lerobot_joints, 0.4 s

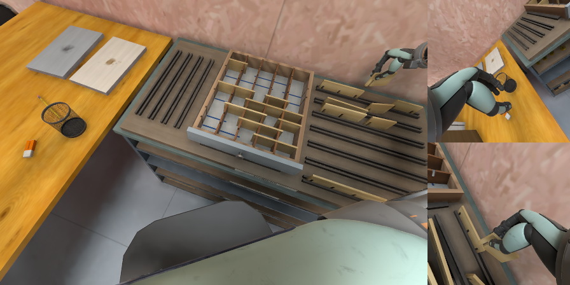R joints 3 71 20 73 93 -73 10, 425 -671 160, 0 0 -100, 97 -23 0, 1, tips 12 31 104, 20 44 106, 4 45 106. L joints 26 120 -38 123 122 -28 -3, 402 389 229, 0 0 -100, -90 43 0, 25, tips 13 -20 104, 18 -58 105, 3 -58 105. Torso joints 243. Base. Camera 122 -20 588, 42 -15 -89, -27 -96 3
{"right_j1.pos": 3.2, "right_j2.pos": 70.9, "right_j3.pos": 20.3, "right_j4.pos": 72.6, "right_j5.pos": 93.2, "right_j6.pos": -73.0, "right_j7.pos": 10.0, "right_grip.pos": 1, "right_thumb_x.pos": 12.3, "right_thumb_y.pos": 31.2, "right_thumb_z.pos": 103.7, "right_index_x.pos": 20.0, "right_index_y.pos": 43.8, "right_index_z.pos": 105.9, "right_middle_x.pos": 4.0, "right_middle_y.pos": 45.3, "right_middle_z.pos": 105.7, "left_j1.pos": 26.2, "left_j2.pos": 120.0, "left_j3.pos": -38.4, "left_j4.pos": 122.7, "left_j5.pos": 121.6, "left_j6.pos": -27.7, "left_j7.pos": -2.6, "left_grip.pos": 31, "left_thumb_x.pos": 12.6, "left_thumb_y.pos": -20.1, "left_thumb_z.pos": 104.0, "left_index_x.pos": 17.9, "left_index_y.pos": -57.8, "left_index_z.pos": 104.9, "left_middle_x.pos": 3.1, "left_middle_y.pos": -58.2, "left_middle_z.pos": 104.9, "t1.pos": 243.2, "forward.pos": 0.0, "left.pos": 0.0, "turn_left.pos": 0.0}

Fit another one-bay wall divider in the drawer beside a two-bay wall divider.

{"right_j1.pos": 9.4, "right_j2.pos": 67.7, "right_j3.pos": 17.5, "right_j4.pos": 76.6, "right_j5.pos": 109.9, "right_j6.pos": -85.9, "right_j7.pos": -11.1, "right_grip.pos": 0, "right_thumb_x.pos": 13.9, "right_thumb_y.pos": 47.8, "right_thumb_z.pos": 97.1, "right_index_x.pos": 17.1, "right_index_y.pos": 34.3, "right_index_z.pos": 101.3, "right_middle_x.pos": 4.1, "right_middle_y.pos": 38.9, "right_middle_z.pos": 102.7, "left_j1.pos": 26.2, "left_j2.pos": 120.0, "left_j3.pos": -38.4, "left_j4.pos": 122.7, "left_j5.pos": 121.6, "left_j6.pos": -27.7, "left_j7.pos": -2.6, "left_grip.pos": 32, "left_thumb_x.pos": 12.6, "left_thumb_y.pos": -20.3, "left_thumb_z.pos": 104.1, "left_index_x.pos": 18.3, "left_index_y.pos": -57.7, "left_index_z.pos": 104.8, "left_middle_x.pos": 2.6, "left_middle_y.pos": -58.2, "left_middle_z.pos": 104.9, "t1.pos": 243.5, "forward.pos": 0.0, "left.pos": 0.0, "turn_left.pos": 0.0}
